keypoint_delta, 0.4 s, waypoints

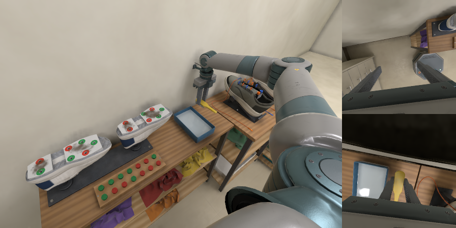R 182 577 713, 0 100 0, 79 0 61, 34. L -649 358 -66, 0 100 0, 83 0 55, 128. Base. Head -33 44. Camera 654, 0 69 72, 100 0 0

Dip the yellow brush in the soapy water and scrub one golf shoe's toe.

R427488404525501521474501478 L499500500 B500500500
